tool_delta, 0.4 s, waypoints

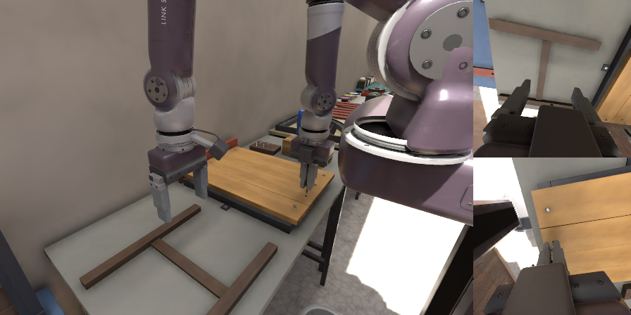R 187 320 537, 1 100 0, -81 1 59, 8. L -106 272 385, 0 100 1, 61 0 79, 84. Base. Camera 406, 0 41 91, 100 1 0

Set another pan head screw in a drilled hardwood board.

R498501504500500500492 L500500500 B500500500
